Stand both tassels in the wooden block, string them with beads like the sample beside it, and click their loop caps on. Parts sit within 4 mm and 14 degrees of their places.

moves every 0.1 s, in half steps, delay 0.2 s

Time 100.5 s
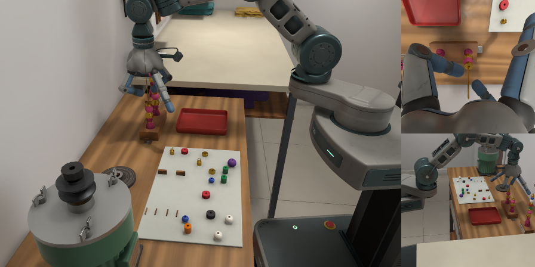C532 R460604469499600500423499437026t500478627i622500640m500523627r378500639e530523469

R533454470499518498500
R556494452501518497500e546472490
R568526443502518499500
R573544439500520500500
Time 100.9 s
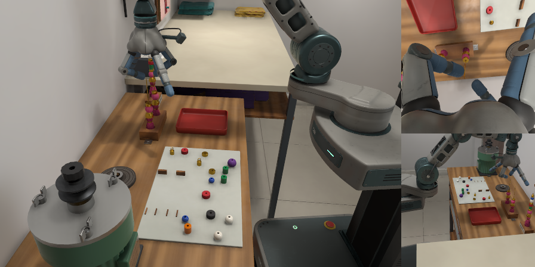C532 R464591465499600500416499446026t500478627i624500639m500523627r376500638e535518468

R574552436499518498500
R574552436499518498500
R574552436497518499500
R574550436497518499500
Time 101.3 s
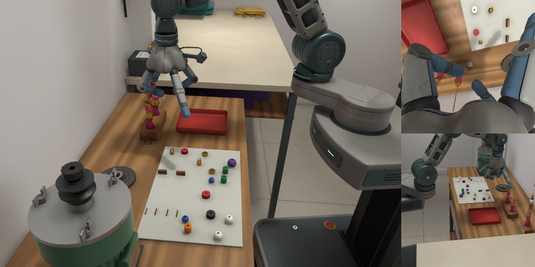C532 R479601452500600501409500458026t500477627i624500639m500523627r376500638e545512465

R574550436500518500500
R574550436500518500500
R576548436499518498500
R574546436499518498500
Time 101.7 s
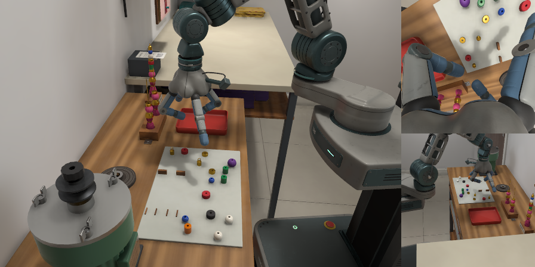C532 R495612439499600501404500471026t500477627i624500639m500523627r376500638e552509461

R574544436499518498500
R569538440498514501500
R557528449498508501500
R538518466
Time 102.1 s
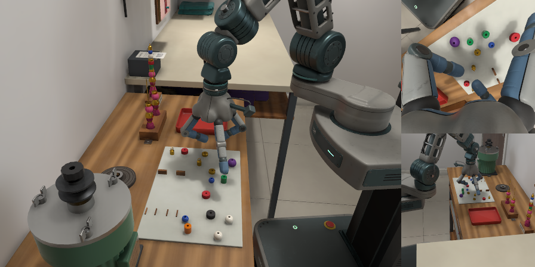C532 R510621425500600501401500484026t500477627i624500639m500523627r376500638e555508455

R517508484
R506502498499500498500
hold
hold
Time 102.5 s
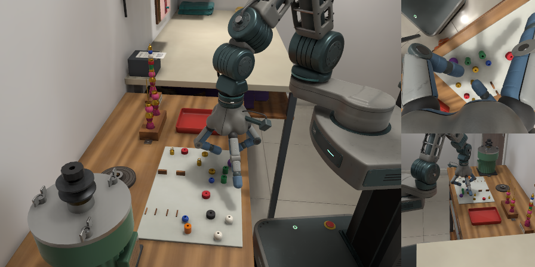C532 R517625419500600500401500486026t500477627i624500639m500523627r376500638e557508451

R498530501
R498558501e470530479
R498562501e470528478
R500544500e478520483
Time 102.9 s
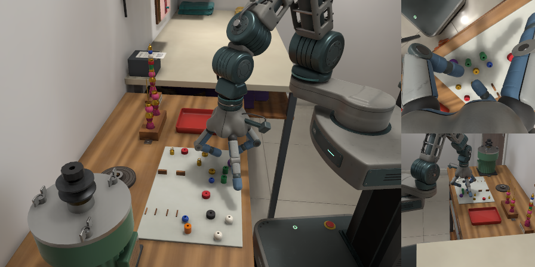C532 R517629420500600500401500486026t500477627i624500639m500523627r376500638e555508450

R500530500
R500520500
R501510502
hold
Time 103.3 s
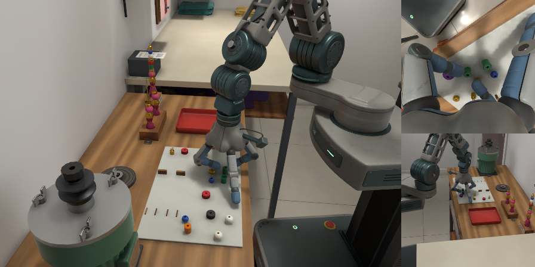C532 R517637420500600500401500486026t500477627i624500639m500523627r376500638e550514446

hold
Rt500505500m500495500
hold
Rt500505500
Rt500505500m500495500
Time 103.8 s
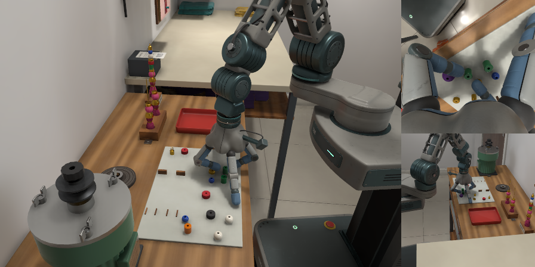C532 R517638420500600500401500486024t500478627i624500639m500522627r376500638e549514446

Rt500505500m500495500
Rt500505500m500495500
Rt500505500m500495500
Rt500500499m500499499r501500501
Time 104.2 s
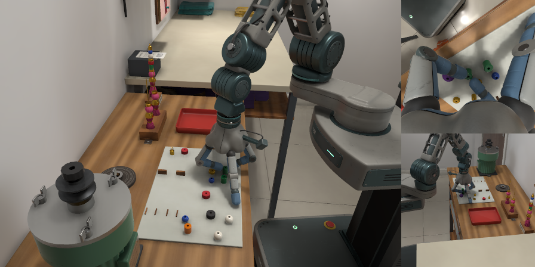C532 R517638420500600500401500486011t500485627i624500639m500516627r376500638e549514446

Rt500500498i497500503m500498497r506500505
Ri495500505r507500506
R500500500t500502499i493500506m500497498r507500506
R500492500r507500505
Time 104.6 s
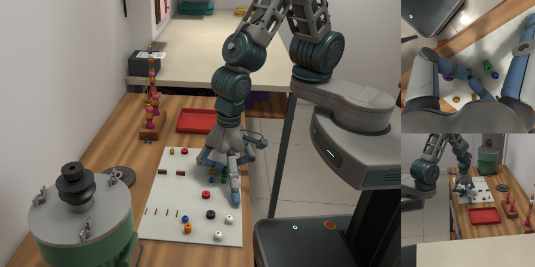C532 R517638420500600500401500486008t500487627i623500639m500514627r377500639e550514446

R500482500i496500503m500498500r507500505
R500472500i496500503r507500505
R498464501i496500503m500498499r507500504
R491446510500496500500i495500503r505500503
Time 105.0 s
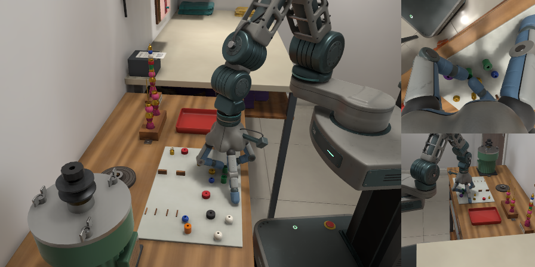C532 R517636420500600500401500486007t500488627i617500645m500513627r386500646e550513446

R483428522500492500500
R471416540500486500500i496500502m500498498
R459416553500484500500i496500503
R452420562502482499500
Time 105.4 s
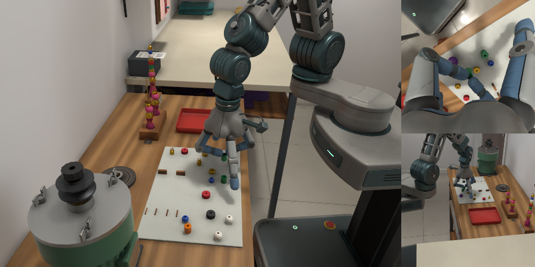C532 R515625422500600500401500483007t500488627i611500648m500513627r393500650e556509452

R447426568502482499500
R444432572502482499500
R442436577500482500500
R440440577500482500500i501500499
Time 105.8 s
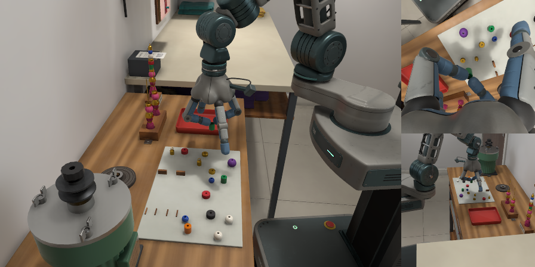C532 R506609434500600500404500471007t500488627i608500651m500513627r393500651e561505461

R438444578502482499500
R437448579502482499500
R437452581502482499500i499500500
R436456583500482500500
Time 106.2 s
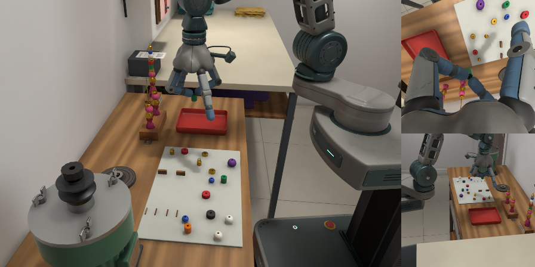C532 R493596450500600500409500458007t500488627i608500650m500513627r393500651e559506467

R434462584500482500500
R433468587501484502500e448530527
R433478587503484501500e442538527
R433492587503484501500
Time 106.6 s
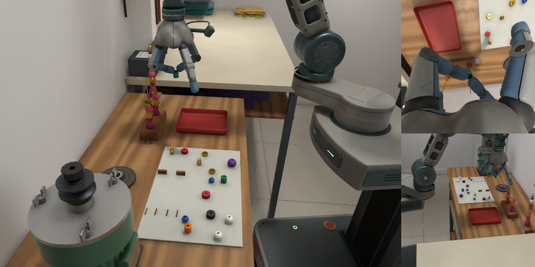C532 R480586467501600499416500446007t500488627i607500651m500513627r393500651e551509471

R437508579500484500500
R451522560501490502500
R468528543
R482520520
